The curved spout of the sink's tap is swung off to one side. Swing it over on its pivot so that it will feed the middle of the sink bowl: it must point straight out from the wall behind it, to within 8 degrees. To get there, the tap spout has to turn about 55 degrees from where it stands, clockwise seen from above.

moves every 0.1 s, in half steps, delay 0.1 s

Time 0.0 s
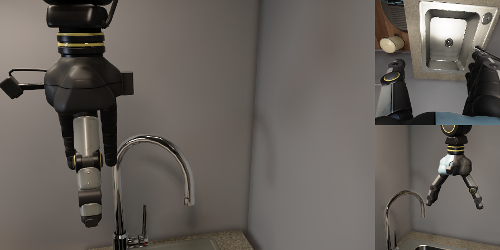C516 R468554368500600501475500597152t500408676i530590678m500590678r470590678e453419274

hold
R503498509499502502500t500503500i500497500m500497500r500497500
R509496523501506503500t500507500i500493500m500493500r500493500
R517494540501512506500t500510500i500490500m500490500r500490500
R521492555502518508500t500510499i500490499m500490499r500490499
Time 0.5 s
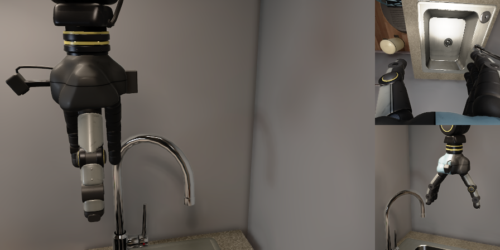C516 R469553371499600501478499597148t500413677i530584679m500584679r470584679e454420275

R527492568500522512500t500509499i500490499m500490499r500490499
R532490579500524512500t500507500i500490500m500490500r500490500
R535490585501524513500t500507500i500490500m500490500r500490500
R534490587501524513500t500507500i500489500m500489500r500489500
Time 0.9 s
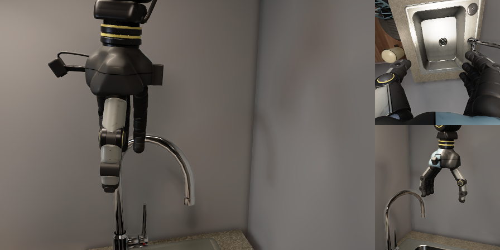C516 R475551387491600501494499600125t500423676i530571678m500571678r470571678e459426286

R534492587501526513500t500507500i500489500m500489500r500489500
R532492586504524512500t500508499i500489500m500489500r500489500
R532494586504524512500t500508499i500489500m500489500r500489500
R532494586502524511500t500509500i500495500m500495500r500495500
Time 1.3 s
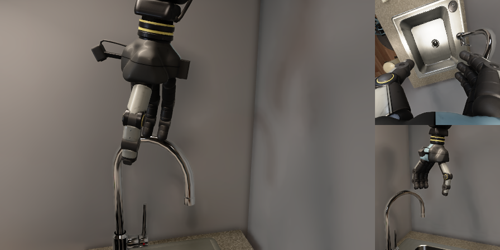C516 R482549406483598504512498599103t500432676i530558678m500558678r470558678e466435299

R532500586502524511500t500509500i500495500m500495500r500495500
R531502587502522511500t500510500
R527504580502520511500t500501500i500498500m500498500r500498500e522562558
R522508569502516508500t500509500i500493500m500493500r500493500
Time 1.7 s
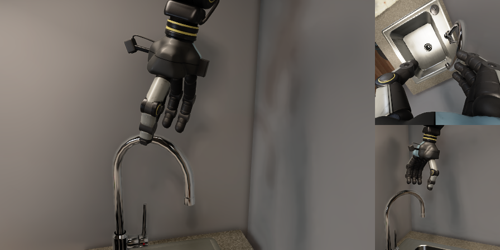C516 R488549424475597508529500596087t500442676i530552678m500552678r470552678e472448311

R514514555502510504500t500501500i500499500m500499500r500499500
R508514539503506502500t500504500
R504510519t500502500
R501502506
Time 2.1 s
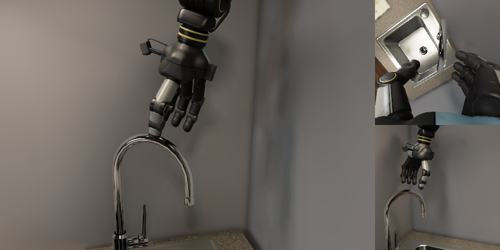C516 R491552435473596510536500593082t500445676i530550678m500550678r470550678e475459321

hold
R500498500500500500500
hold
Ri500499500m500499500r500499500
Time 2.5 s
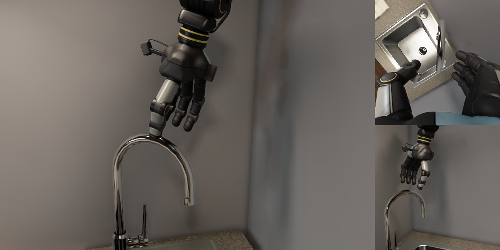C516 R491552436473596510536500593081t500446676i530551678m500551678r470551678e476460321

R501506503t500504500i500496500m500496500r500496500
R502516508t500507500i500493500m500493500r500493500
R501524510t500510500i500490500m500490500r500490500
R497522508t500511500i500489500m500489500r500489500
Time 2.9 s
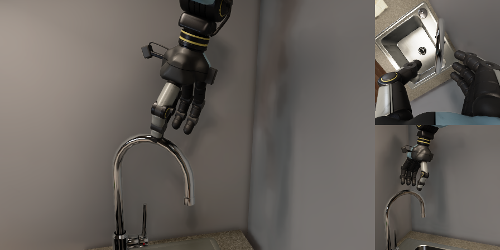C516 R492554437473596510536500593073t500450676i530546678m500546678r470546678e476461322

R493520503t500512500i500488500m500488500r500488500
R493518500t500512500i500488500m500488500r500488500
R494520501t500512500i500488500m500488500r500488500
R494520501t500512500i500488500m500488500r500488500
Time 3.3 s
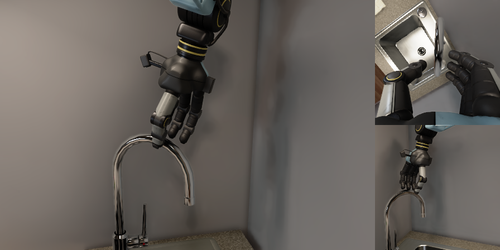C516 R490559438473596510536500593046t500463676i530532678m500532678r470532678e476463324

R496516499t500512500i500488500m500488500r500488500
R497512501t500513500i500489500m500489500r500489500
R497510501t500506500i500495500m500495500r500495500
R497510501i500502500m500502500r500496500
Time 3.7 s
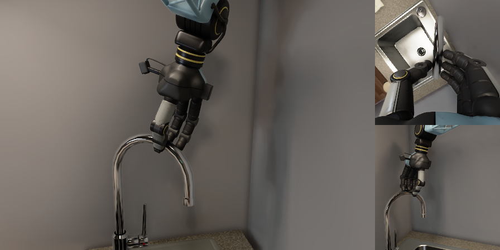C516 R490562438473596510536500593020t500476676i530520679m500519678r470519678e476464325

R496510499t500509496i500495498m500496498r500496498
R496510499t500517493i500490497m500491497r500492497
R497508501t500520491i500488496m500489496r500490496
R497508501t500520491r500489496
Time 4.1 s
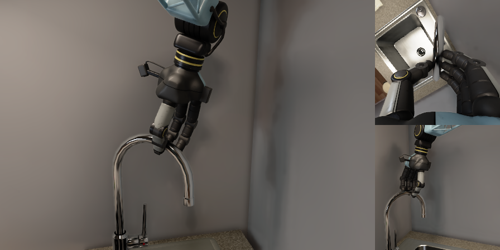C516 R489563438473596510536500593017t500478676i530519678m500518678r470518678e476465325

R497508498500504500500r500489496
R494508491500508500500t500521491i500489496m500490497r500488496
R489508483499514502500m500489497
R487508477499520502500t500522490i500488496m500489496
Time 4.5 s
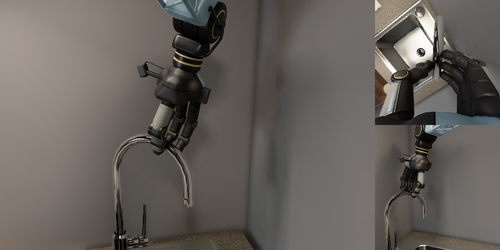C516 R489564437474596512539499592016t500479675i530518678m500518677r470518677e475463324

R483508472499528502500t500522491r500487496
R477508466498532499500
R471508464497536501500
R470508466497538501500
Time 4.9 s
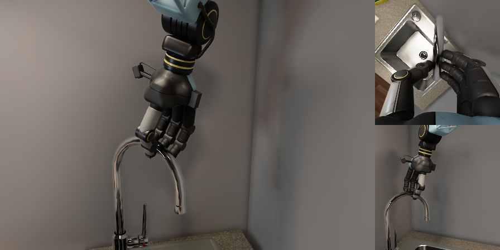C516 R485564431477596517557499582016t500479675i530519678m500518677r470518677e471454318

R469508467499536502500
R465508470500536500500
R464508471497536501500
R462508475497536501500
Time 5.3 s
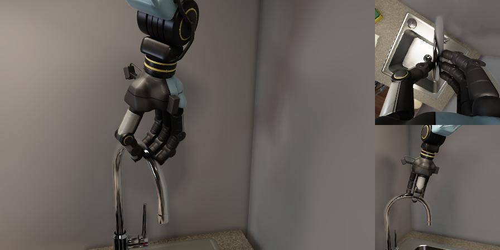C516 R479563425482595523577499563016t500479675i530519678m500518677r470518677e464445311

R460508476499536502500
R459508478500538500500
R462508482498534499500
R464508486497528501500e452490493
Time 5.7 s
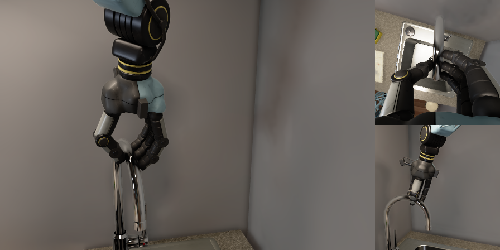C516 R472563420489595528592499540016t500479675i530519678m500518677r470518677e454439306

R472508491499522502500
R480508494499516502500
R489508495498510499500
hold
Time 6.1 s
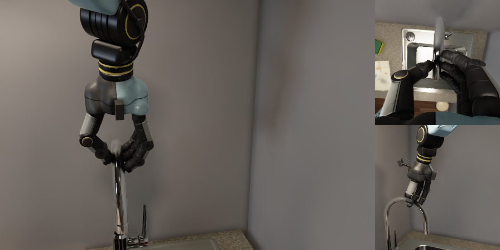C516 R467563419492595529597500526016t500479675i530519678m500518677r470518677e446437304

R498508499
hold
Rt500520492i500489496r500488496
Rt500510496i500494498m500495498r500494498
R501506498t500499500i500499500m500500501r500500501
R499502497i500501500m500501500r500501500
R501496496
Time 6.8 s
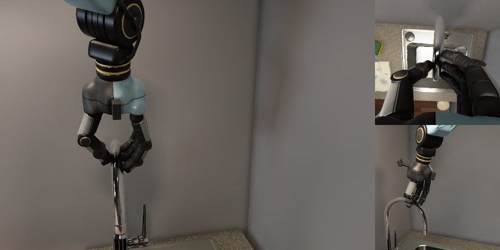C516 R467563419493596529597499525018t500477675i530519678m500519678r470519678e445437304

R501480491t500500499i500501500m500501500r500501500
R504458486t500499500i500501500m500501500r500501500
R506438480t500495500i500505500m500506500r500506500
R505426477t500491501i500509500m500510500r500510500
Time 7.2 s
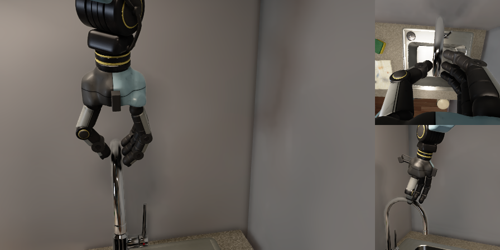C516 R467558417493596528597499525021t500476675i530521678m500520678r470520678e445435302

R505428477t500488501i500512500m500512500r500512500
R506434480t500487500i500512500m500512500r500513500
R504450486t500487500i500512500m500512500r500512500
R502466489t500489500i500510500m500510500r500510500
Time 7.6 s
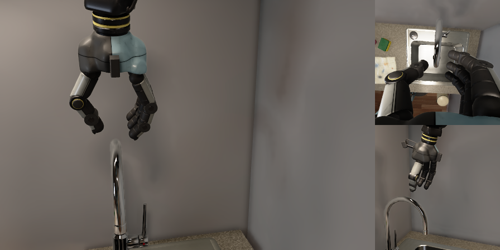C516 R468543412493596529597499525047t500463676i530534678m500534678r470534678e444428293

R501482496t500494500
R501492498t500497500
hold
Rm500501500r500501500
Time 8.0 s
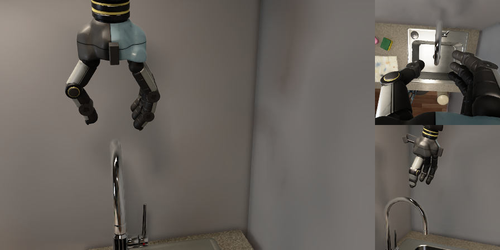C516 R468540411493596528597500525062t500456676i530542678m500542678r470542678e444427290

hold
hold
hold
hold
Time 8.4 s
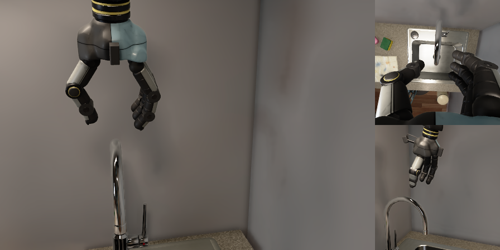C516 R468540411493596528597500525063t500456676i530542678m500542678r470542678e444427290

hold
hold
hold
hold
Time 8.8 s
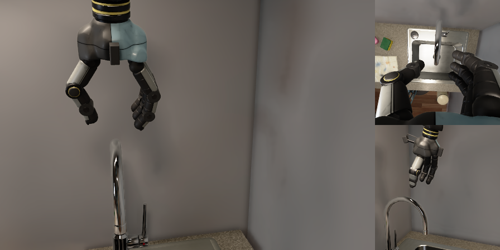C516 R468540411493596528597500525063t500456676i530542678m500542678r470542678e444427290

done
